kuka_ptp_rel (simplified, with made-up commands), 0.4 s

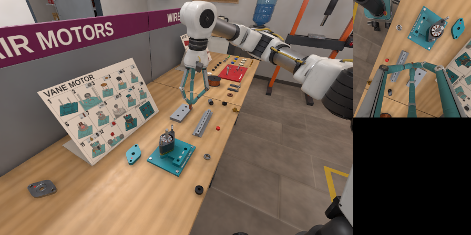R joints 96 80 -73 106 -85 108 -128, 425 -398 1030, 0 0 -100, 90 -43 0, 0, tips 0 -5 199, 6 4 199, -6 4 199. Torso joints 311. Base. Camera 463 168 1377, 3 -79 -61, -100 -6 4

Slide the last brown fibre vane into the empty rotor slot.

PTP_REL {A1 1.07, A2 -12.26, A3 -2.24, A4 -3.74, A5 -0.58, A6 -1.68, A7 -19.46}
SET_torso({t1 -1.9})
